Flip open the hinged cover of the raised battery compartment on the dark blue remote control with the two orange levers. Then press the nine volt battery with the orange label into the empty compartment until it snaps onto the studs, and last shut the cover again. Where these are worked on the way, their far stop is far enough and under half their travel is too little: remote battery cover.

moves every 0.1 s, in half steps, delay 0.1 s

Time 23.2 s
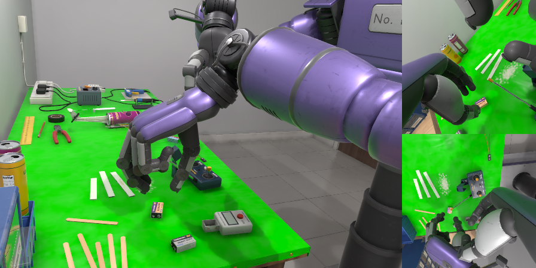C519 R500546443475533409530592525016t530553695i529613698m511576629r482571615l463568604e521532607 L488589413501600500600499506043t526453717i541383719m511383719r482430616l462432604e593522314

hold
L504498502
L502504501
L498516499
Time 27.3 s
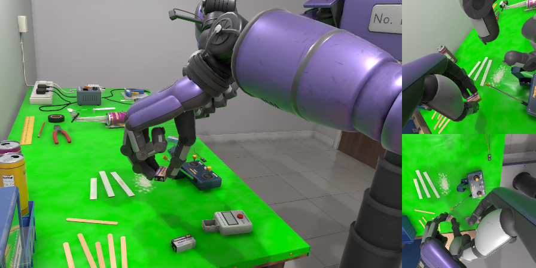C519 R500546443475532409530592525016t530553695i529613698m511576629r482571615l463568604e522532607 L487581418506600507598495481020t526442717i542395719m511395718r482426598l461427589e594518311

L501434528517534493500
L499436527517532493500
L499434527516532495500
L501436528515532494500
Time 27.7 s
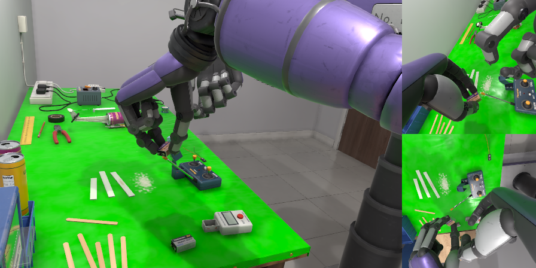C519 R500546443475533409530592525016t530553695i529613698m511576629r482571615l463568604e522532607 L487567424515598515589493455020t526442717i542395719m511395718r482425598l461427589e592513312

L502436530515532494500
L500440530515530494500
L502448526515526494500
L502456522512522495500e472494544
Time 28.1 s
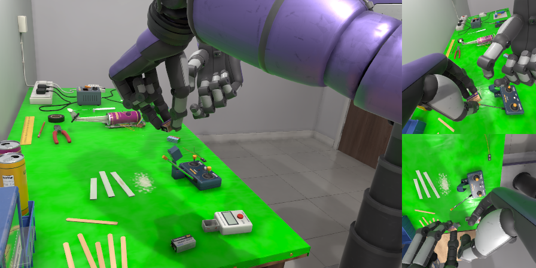C519 R500546443475533409530592525016t530553695i529613698m511576629r482571615l463568604e522532607 L488555430524595520575495434020t526442717i542395719m511395718r482425598l461427589e587511318

L503468515506516497500
L501476512505510498500
L502486505
hold
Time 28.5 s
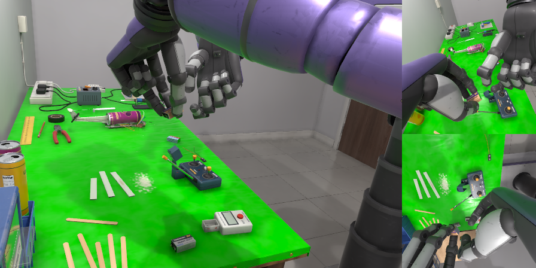C519 R500546443475533409530592525016t530553695i529613698m511576629r482571615l463568604e521532606 L488548433529593522567497425020t526442717i542395719m511395718r482425598l461427589e583509324

hold
hold
R493506492496502500500
R484514480491502500500
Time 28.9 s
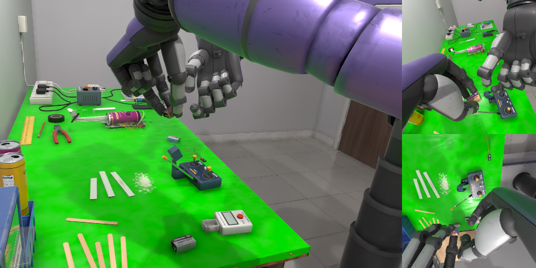C519 R500546443475532409530592525016t530553695i529613698m511576629r482571615l463568604e521532607 L488548433529593522567497426020t526442717i542395719m511395718r482425598l461427589e584509324

R481518476
R483514482496500500500
R485508485
R485506485
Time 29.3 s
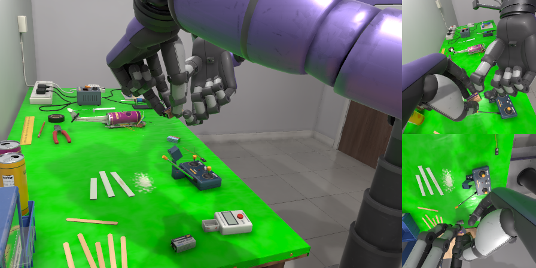C519 R496550438475528407530593521016t530553695i529613698m511576629r482571615l463568604e522535605 L488548433529593522567497426020t526442717i542396719m511395718r482425598l461427589e584509324

R485506485
R485508485 L502498501t502473491i497514495r500499499
R493504492
hold
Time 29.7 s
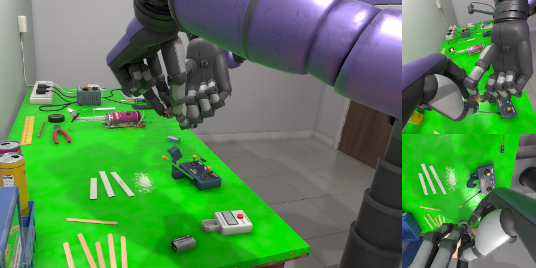C519 R492551435475528407530593521016t530553695i529613698m511576629r482571615l463568604e521537602 L488548433529593522567497426020t526442717i541396719m511395718r482425598l461427589e584509324

hold
hold
Rt500504500i501495500
hold
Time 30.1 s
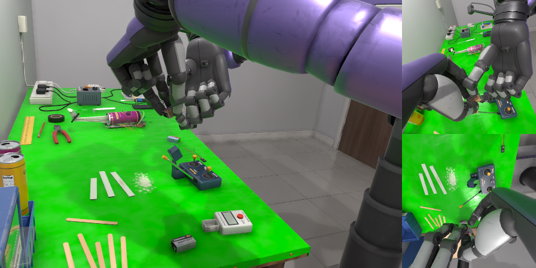C519 R492551435475528407530593520015t530553696i530613698m511576629r482571615l463568604e521537602 L488548433529593522567497426020t526442717i541396719m511395718r482425598l461427589e584509324

Rt500504500i501494500
Ri500494500
Rt500502500i500494500
Rt500502500i500494499
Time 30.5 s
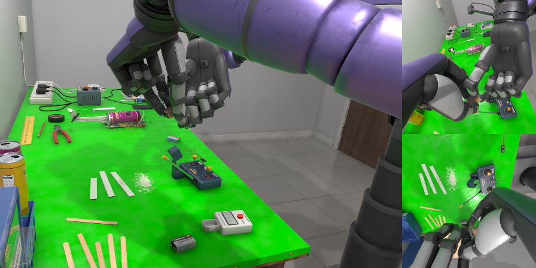C519 R492551435475528407530593520007t530557696i531605699m511576629r482571615l463568604e521537602 L488548433529593522567497426020t526442717i541396719m511395718r482425598l461427589e584509324

Rt500503500i501494499
Rt500503500i501494500
Rt500504500
Rt500504500i500501500
Rt500502499i500496498
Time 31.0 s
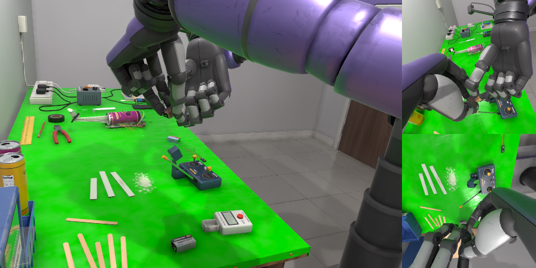C519 R492551435475528407530593520002t529560696i532600699m511576629r482571615l463568604e521537602 L488548433529593522567497426020t526442717i541396719m511395718r482425598l461427589e584509324

Rt501507496i501490495m500501496r500500496l500501496
Rt501512495i502485493m500499494r500500495l501501495
Rt502513495i503485493m500500494r500500495
Rt502514495i503485493m500500494r500501495l501501496
Rm500500494r500501495l501501496
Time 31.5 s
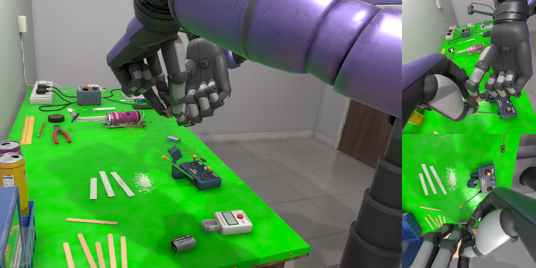C519 R492551435475528407530593520000t529561695i532598698m511576624r482571611l463569600e521537601 L488548433529593522567497426020t526442717i541396719m511395718r482425598l461427589e583509324

Rt501514495m500500495r500501495l501501496
Rm500500495r500501495l501501496
Rm500500495r500501495l500501496
Rm500501495r500501495l500501496 Lt502480494i498511496m500510496
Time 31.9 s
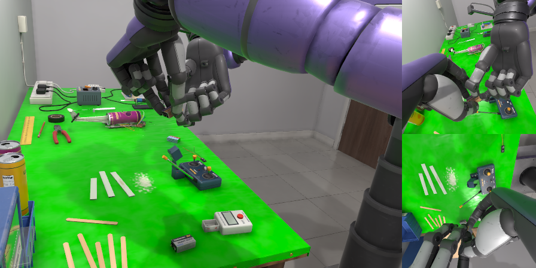C519 R492551435475528407530593520000t530561695i532598698m511576617r483572605l463571594e521537601 L488548433529593522567497426020t526442717i541396719m511395718r482425598l461427589e584509324

Lt501493498i499504499m500503499
Rm500502497r499502497l500502498 Lt500501500i500499500m500499500l500500501
Lt500502500i500498500m500498500l500500501
Lt500503500i500497500m500497500l501500500
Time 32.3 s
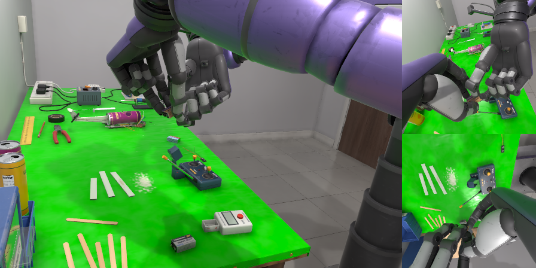C519 R492551435475528407530593520000t529562695i532598698m511577611r483573600l462572590e521537601 L488548433529593522567497426022t526443717i541395719m511394718r482425598l461427589e584509324

Rt502514495m500501499r500502498l500500499 Lt500504500i500496500m500496500l501500500
Lt500512500i500487500m500487500r500503507l502503506
Lt500519500i500480500m500480500r500502506l501501506
Lt500518500i500481500m500481500r500503512l501502506
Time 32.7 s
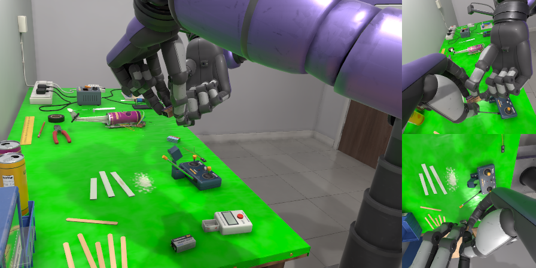C519 R492551435475528407530593520001t529562695i532598698m511579610r483575598l461573589e521537602 L488548433529593522567497426035t526449717i541388719m511388718r482426599l461428591e584509324

Lm500489500l502504506
Lt501505500m500496500r500499506l502504506
Lm500499500r500500504l501501506
Lm500499500r500500503l501500503
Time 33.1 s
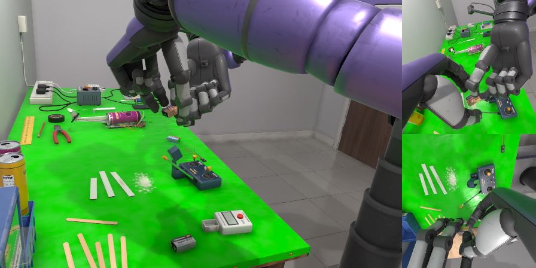C519 R492551435475528407530593520001t529562695i532598698m511579610r483575597l461573589e521537602 L488548433529593522567497426071t526467717i541369719m511369718r483429611l463432600e584509324

Ll501499503
Lr500501502
hold
L499496497
L490492490
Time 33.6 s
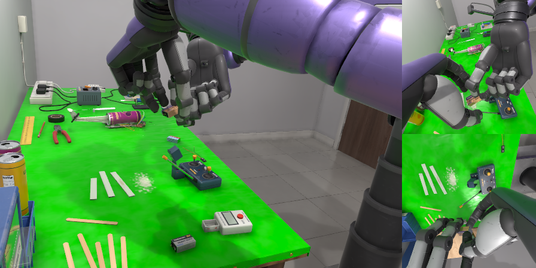C519 R492551435475528407530593520001t529562695i532598698m511579610r483575597l461573589e521537602 L488548433529593522567497426072t526468717i541369719m511368719r483429615l463432604e584509324

L477486479
L466482470
R502498501498502499500 L460480465
R504496505498506495500 L454476459
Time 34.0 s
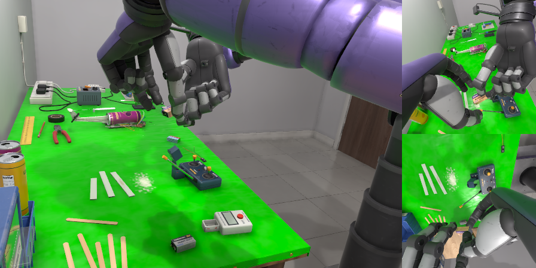C519 R492551435475528407530593520001t529562695i532598698m511579610r483575597l461573589e521537601 L483546429529593522567497426073t527468717i541369719m511368719r483429615l463432604e582507326

R506496510496510491500 L448472454
R510496515491514486500 L451472455
R513498518490516481500 L457478461e472460548
R515498519487520477500 L467484473496498503500
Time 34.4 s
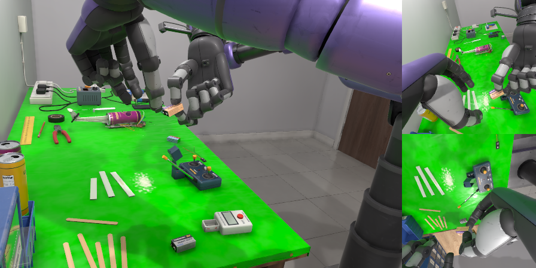C519 R493551437470527409538591515001t529562695i532598698m511579610r483575597l461573589e523538604 L472541419530593523567497425073t527468717i541369719m511368719r483429615l463432604e578502332

R514496521486522476500 L477486479
R514498524486524475500 L491492491
R514494524486524475500 L501494498
R514496521486522476500
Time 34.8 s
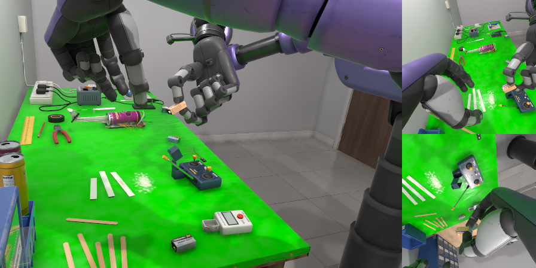C519 R494551441459526413555583499001t529562695i532598698m511579610r483575597l461573589e528540611 L466539414530593522567496426073t527468717i541369719m511368719r483429615l463432604e576496336

R515498522486522476500
R515500522486522475500
R513502523488522475500
R514506521487522477500
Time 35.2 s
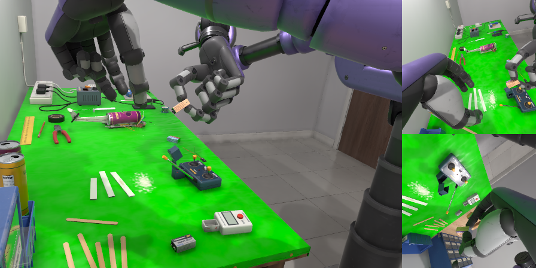C519 R496550446448527419568570479001t529562695i532598698m511579610r483575597l461573589e535541619 L466539414529593522567496426073t527468717i541369719m511368719r483429615l463432604e577496335

R512510520486524476500
R514516521486524476500
R513520523486524476500
R513524523487522477500
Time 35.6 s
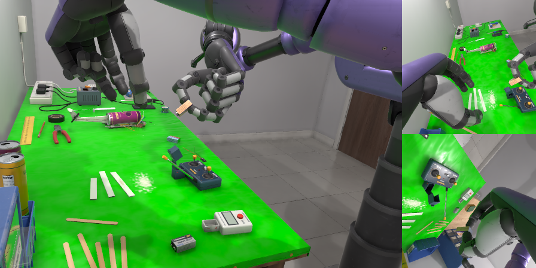C519 R498553451439530427575553460001t529562695i532598698m511579610r483575597l461573589e542542626 L466538414529593522567496426073t527468717i541369719m511368719r483429615l463432604e577496335

R514528521487522477500e537526515
R514532521487524477500e540530515
R512534520486524476500
R512534520486524476500
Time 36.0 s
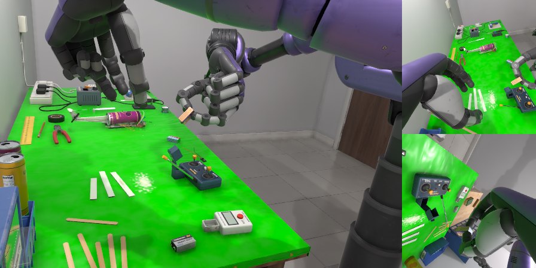C519 R500559456433536435574534442001t529562695i532598698m511579610r483575597l461573589e551545633 L466538414529593522567496426073t527468717i541369719m511368719r483429615l463432604e577496335

R511536522487524477500
R511534522489524478500
R511534522489524478500
R510536519489522478500
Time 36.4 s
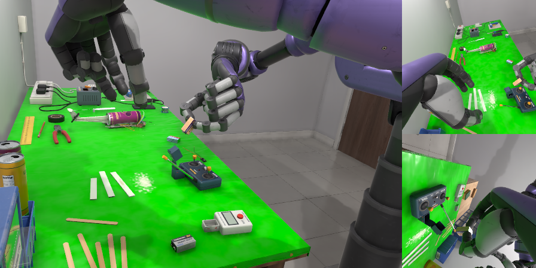C519 R501568461429543444567514427001t529562695i532598698m511579610r483575597l461573589e562548638 L466539414529593522567496426073t527468717i541369719m511368719r483429615l463432604e577496335

R508540515491518484500e540550490
R503546511495514488500
R502552505497510494500
R499554502499506497500
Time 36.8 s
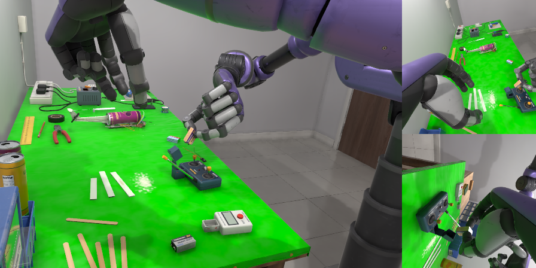C519 R502577465429550450557499418001t529562695i532598698m511579610r483575597l461573589e572555640 L466539414529593522567496426073t527468717i541369719m511368719r483429615l463432604e577496335

R498556499t504514495i502486493
R496546498
R498538499
R502520501500500500500
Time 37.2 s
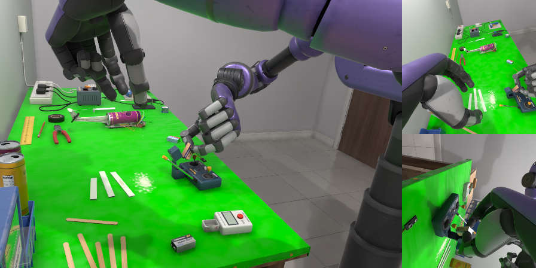C519 R501589464428550452555498416001t530562695i532598698m511579610r483575597l461573589e576559638 L466539414529593522567496426073t527468717i541369719m511368719r483429615l463432604e577496335

R504506502
hold
hold
hold
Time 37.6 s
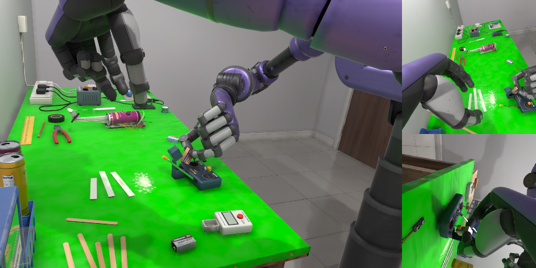C519 R501591464428550452555498416001t530561695i532598698m511579610r483575597l461573589e577560638 L466538414529593522567496426073t527468717i541369719m511368719r483429615l463432604e577496335

hold
hold
L502496501
hold
hold
